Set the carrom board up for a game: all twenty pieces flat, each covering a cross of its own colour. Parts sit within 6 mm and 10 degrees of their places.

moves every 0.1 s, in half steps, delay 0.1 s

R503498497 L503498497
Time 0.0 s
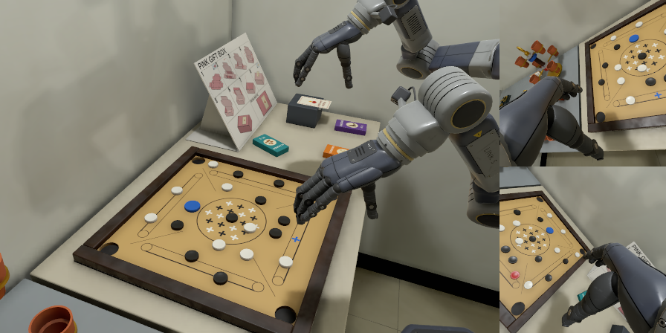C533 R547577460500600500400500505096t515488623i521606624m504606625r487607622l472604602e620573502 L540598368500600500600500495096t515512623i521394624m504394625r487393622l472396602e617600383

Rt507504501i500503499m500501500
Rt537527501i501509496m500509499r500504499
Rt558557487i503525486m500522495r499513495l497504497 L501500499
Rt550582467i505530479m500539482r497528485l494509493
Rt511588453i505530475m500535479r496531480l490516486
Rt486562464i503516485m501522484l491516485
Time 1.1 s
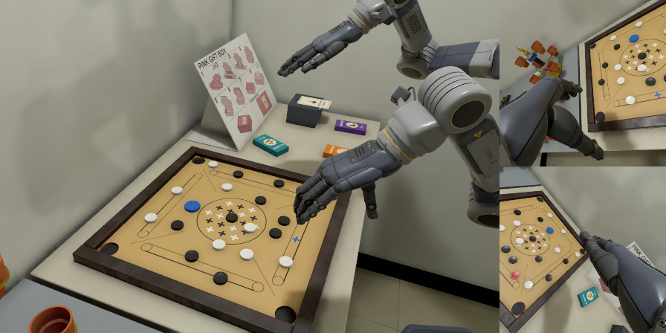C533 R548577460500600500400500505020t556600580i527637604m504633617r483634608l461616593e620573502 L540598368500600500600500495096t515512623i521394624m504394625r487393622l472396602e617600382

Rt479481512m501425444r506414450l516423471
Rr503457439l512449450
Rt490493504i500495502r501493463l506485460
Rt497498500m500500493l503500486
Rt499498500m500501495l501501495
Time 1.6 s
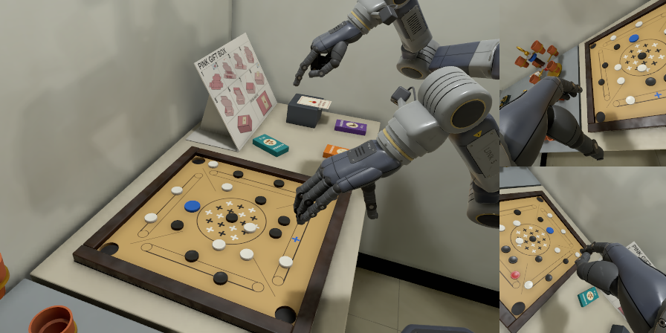C533 R548577460500600500400500505000t533580595i529611621m505540569r490537560l477537558e620573502 L540598368500600500600500495096t515512623i521394624m504394625r487393622l472396602e617600382

Rl501501498 B504503504
B514510515
Rl500500499 B526520528
B536528538
B541533542
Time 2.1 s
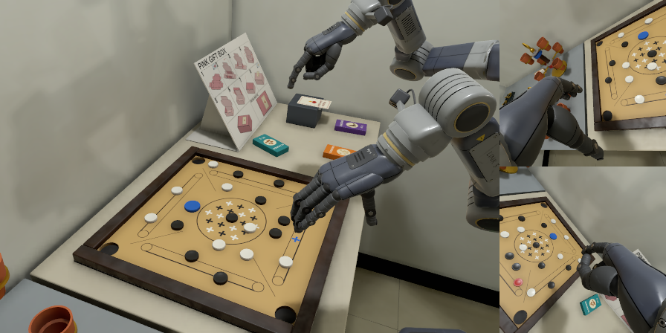C533 R540577452500600499400500501000t533578595i529610621m505541564r490537559l478537555e609573495 L536597360499600499600501500096t515512623i521394624m504394625r487393622l472396602e611600376

B540532542
B533527536
B523518525
R514494511 B510508511
hold
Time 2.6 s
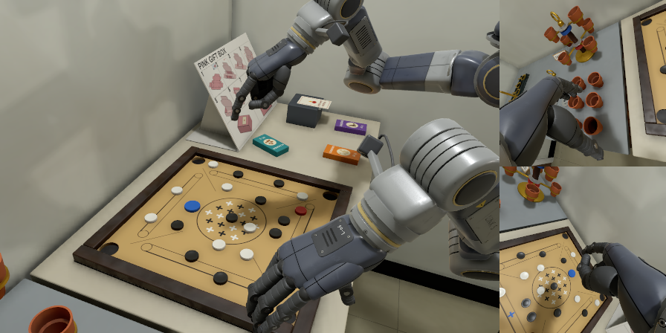C533 R511578415501600500401501487000t533578595i529610621m505541564r490537559l478537554e575573470 L520599323500600501599499513096t515512623i521394624m504394625r487393622l472396602e594600352

hold
hold
hold
hold
hold
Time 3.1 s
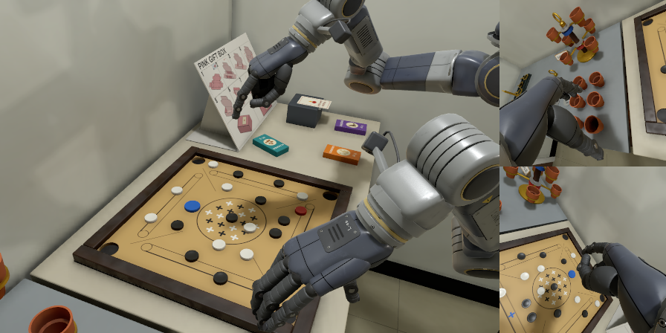C533 R512577416500600500401500486000t533578595i529610621m505541564r490537559l478537554e575573470 L521598324500600500599500514096t515512623i521394624m504394625r487393622l472396602e594600352

hold
hold
hold
R499512493
R494530486500502503500
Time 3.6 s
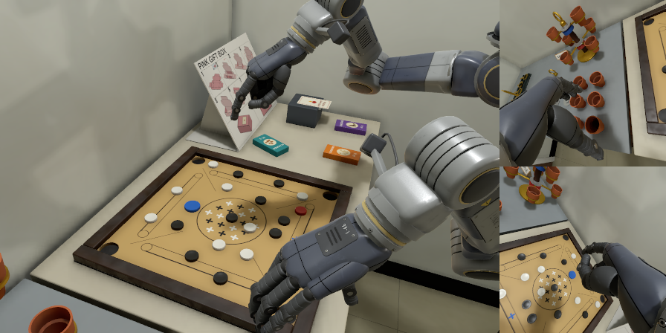C533 R511578416500600500401500487000t533578595i529610621m505541564r490537559l478537554e575573469 L521598324500600500599500514096t515512623i521394624m504394625r487393622l472396602e594600352

R493556479500504506500
R491578477500506506500
R490592476500508506500e520556488
R490596476499508507500e524558487
R493596479500508508500e527558487
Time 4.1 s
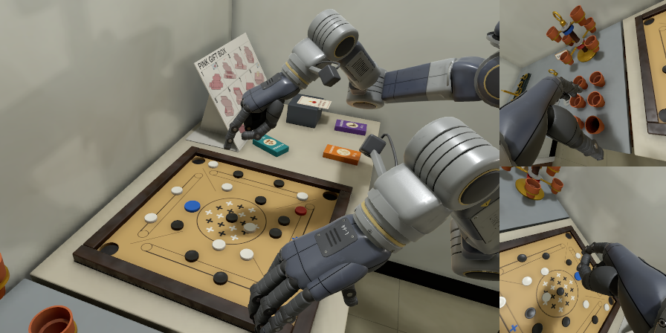C533 R508597410496600500400496492000t533578595i529610621m505541564r490537559l478537554e579587467 L521598324500600500599500514096t515512623i521394624m504394625r487393622l472396602e594600352

R493598479501506507500e528558483
R494598480500506506500e531556480
R494598483499508507500e535556478
R496598484500508508500e535554478
R496598484500508508500e534550477
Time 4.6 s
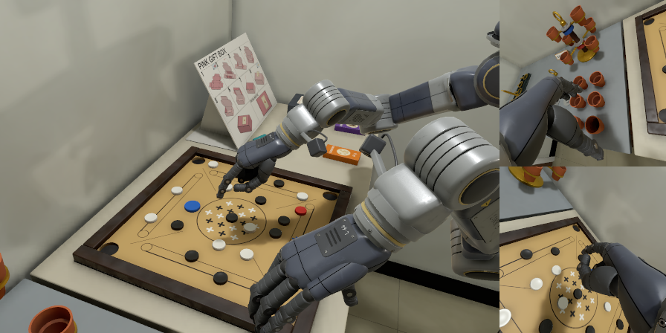C533 R506622406491600500400491498000t533578595i529610621m505541564r490537559l478537554e586599463 L521598324500600500599500514096t515512623i521394624m504394625r487393622l472396602e594600352

R496590487499506507500
R498578490500506506500
R501556493
R501534496500502503500
R501514499
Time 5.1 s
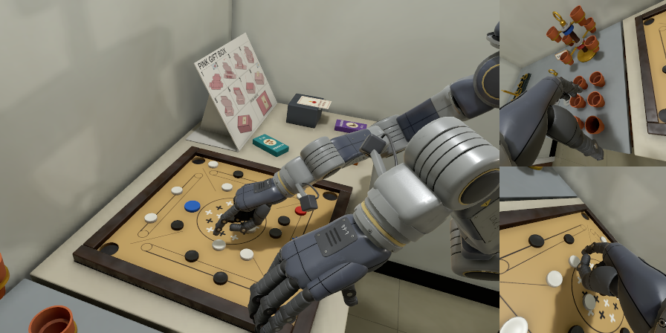C533 R504645403485599500401485503000t533578595i529610621m505541564r490537559l478537554e595611456 L521598324500600500599500514096t515512623i521394624m504394625r487393622l472396602e594600352

hold
hold
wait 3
R501496499
hold
R503496497
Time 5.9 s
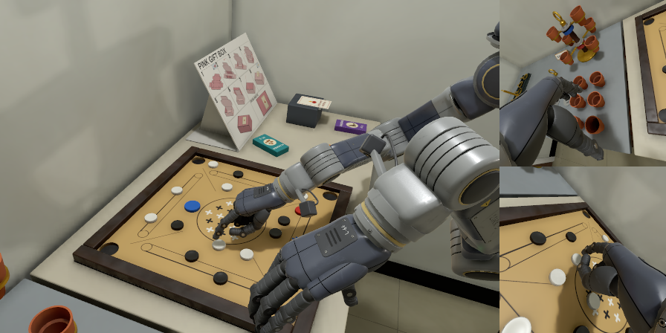C533 R504646403485599500401485504000t533578595i529610621m505541564r490537559l478537554e595611456 L521598324500600500599500514096t515512623i521394624m504394625r487393622l472396602e594600352

hold
hold
R504512499
R507526499e508504497
R507524499
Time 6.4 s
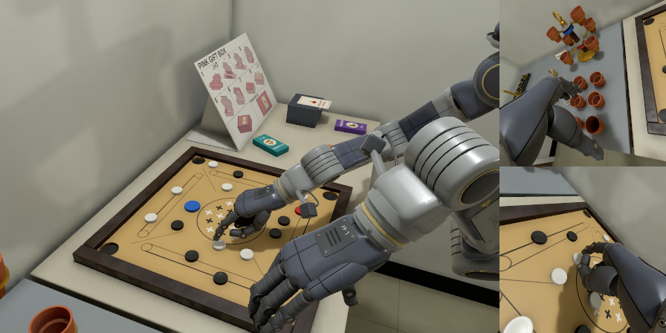C533 R504648402485599500401485504000t533578595i529610621m505541564r490537559l478537554e596612455 L521598324500600500599500514096t515512623i521394624m504394625r487393622l472396602e594600352

R504514499
hold
hold
hold
R497502509i500498501
R493502518
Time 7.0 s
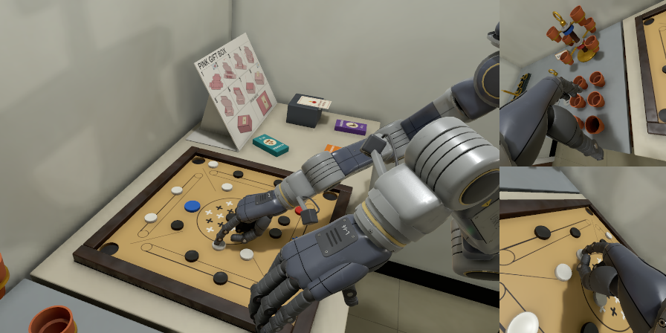C533 R505651402484599500401484504000t533578595i529611621m505541564r490537559l478537554e597612455 L521598324500600500599500514096t515512623i521394624m504394625r487393622l472396602e594600352

R486500534
R481500545i499497501
R481502545
R483502540e495484517
R489502528i498497501e494486514
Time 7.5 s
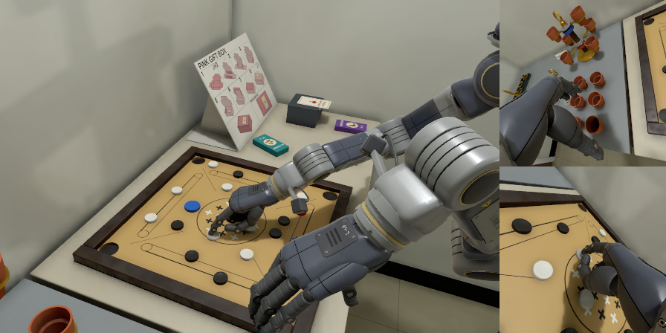C533 R500651412484599500401484503000t533578595i530611621m505541564r490537559l478537554e598610459 L521598324500600500599500514096t515512623i521394624m504394625r487393622l472396602e594600352

R495500520
hold
R500502503
hold
Ri500497502
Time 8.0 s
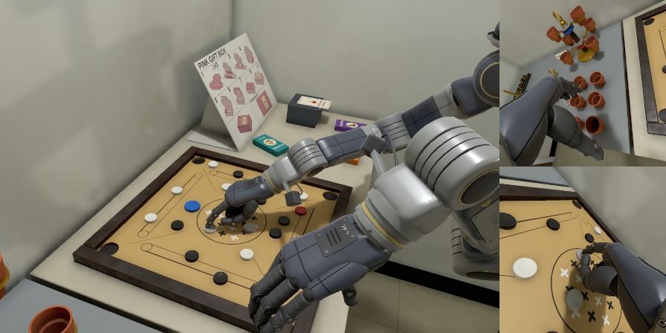C533 R499651415484599500401484503000t533578595i528610621m505541564r490537559l478537554e598609460 L521598324500600500599500514096t515512623i521394624m504394625r487393622l472396602e594600352

R500500500
R496492499
R493482501i500498501
R506480508i500497501
R526482520i500501499
R548488533i500502499
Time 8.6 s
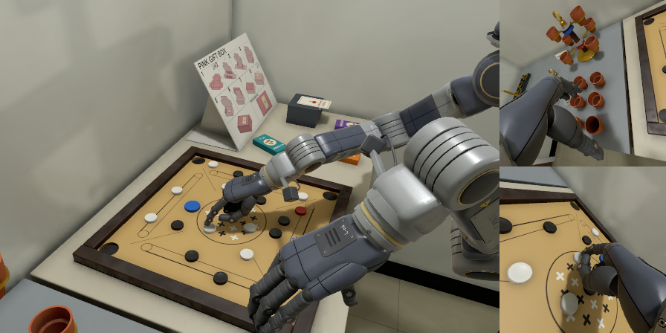C533 R499648417485599500401485504000t533578595i528607623m505541564r490537559l478537554e599608462 L520598324500600500599500514096t515512623i521394624m504394625r487393622l472396602e594600352

R561492540e564506523
R551496533
R533498521
R514498508
hold
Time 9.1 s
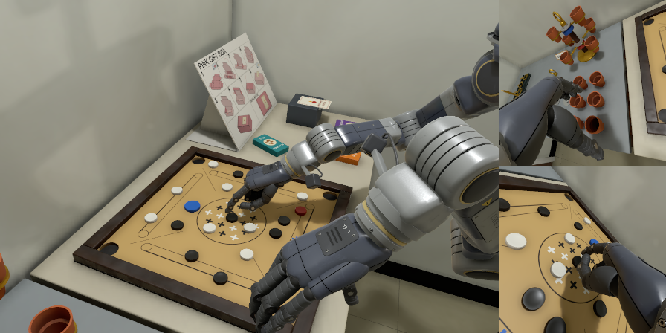C533 R510646425484599500401484504000t533578595i528609622m505541564r490537559l478537554e611609466 L521598324500600500599500514096t515512623i521394624m504394625r487393622l472396602e594600352

hold
hold
R507516499
R510530498
R501522493
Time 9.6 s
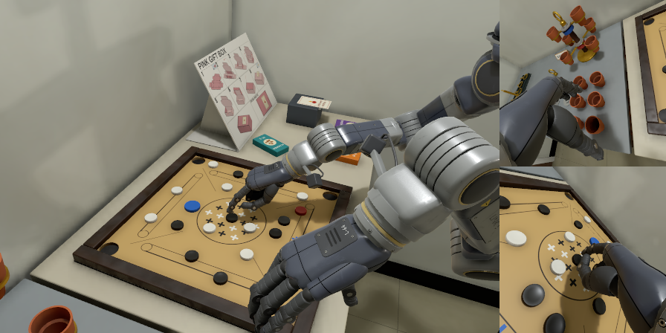C533 R511649425485599500401485504000t533578595i528609622m505541564r490537559l478537554e613611465 L521598324500600500599500514096t515512623i521394624m504394625r487393622l472396602e594600352

R489506486i501501499
R479502479
R476502476
R480500480
R487500487i500498501
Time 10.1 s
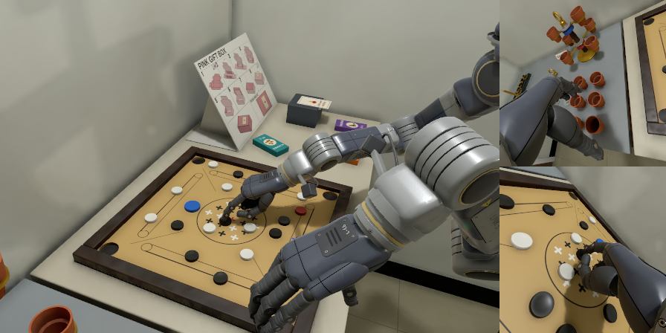C533 R507651421484599500401484504000t533578595i529611620m505541564r490537559l478537554e607611462 L521598324500600500599500514096t515512623i521394624m504394625r487393622l472396602e594600352

hold
Ri500497501
hold
Ri500497501
Ri499497502
Ri499497502
R501498499i499496502
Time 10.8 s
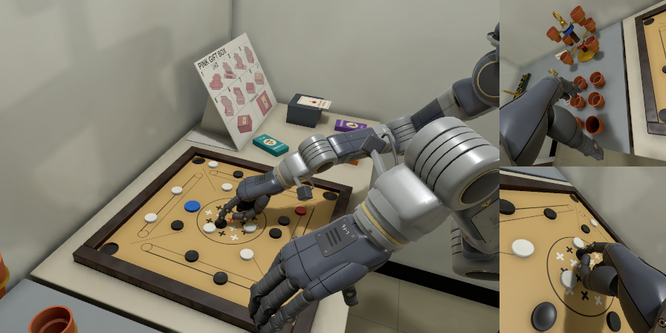C533 R505651420484599500401484504000t533578595i529611621m505541564r490537559l478537554e606611462 L521598324500600500599500514096t515512623i521394624m504394625r487393622l472396602e594600352

R496490499i500497501
R493482499i500497501
R510480496i500499500e496492507
R535482493i500501499e518500507
R562488488i500502499e545514500
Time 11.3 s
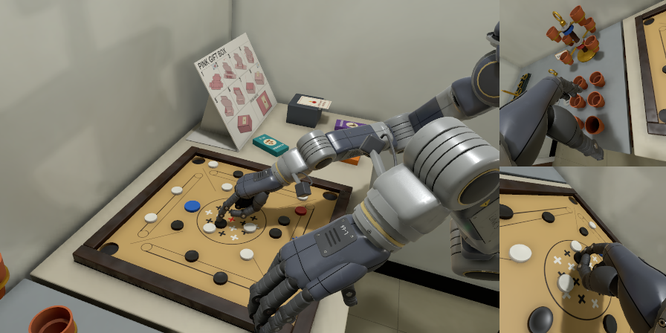C533 R506648420485599500401485504000t533578595i529608622m505541564r490537559l478537554e606610463 L520598324500600500599500514096t515512623i521394624m504394625r487393622l472396602e594600352

R579492485e562520494
R568494485e551514494
R544498490
R520500494
hold
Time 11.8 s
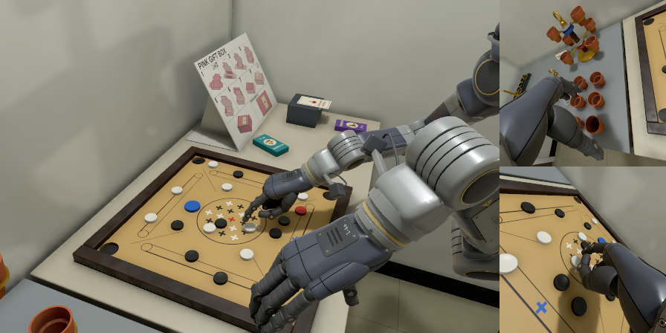C533 R521646417484599500401484504000t533578595i529610621m505541564r490537559l478537554e618614462 L521598324500600500599500514096t515512623i521394624m504394625r487393622l472396602e594600352

hold
hold
hold
hold
R507516499
R510530498
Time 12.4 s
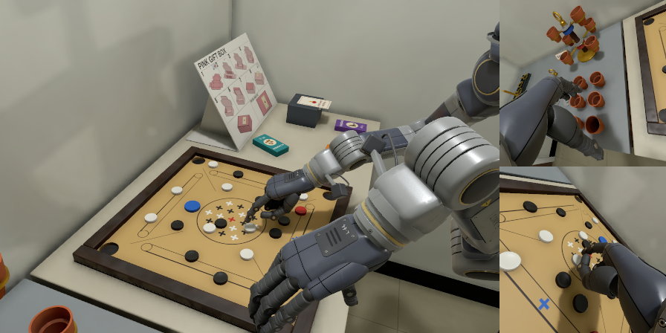C533 R522648417485599500401485504000t533578595i529610621m505541564r490537559l478537554e619614462 L521598324500600500599500514096t515512623i521394624m504394625r487393622l472396602e594600352

R497522500
R480508500
R467502499
R460502500
R466500500
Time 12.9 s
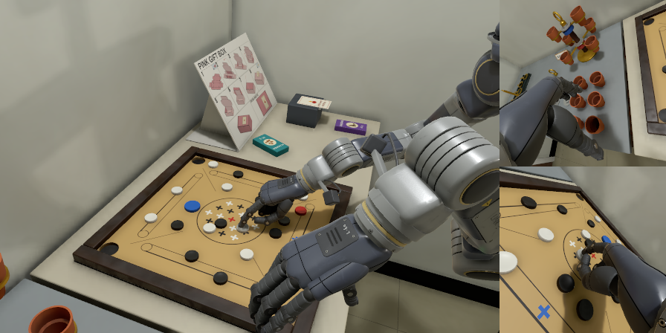C533 R516651417484599500401484504000t533578595i529611621m505541564r490537559l478537554e615614461 L521598324500600500599500514096t515512623i521394624m504394625r487393622l472396602e594600352

R479500499
R492500500
Ri500498501
hold
hold
R496490499i499497501
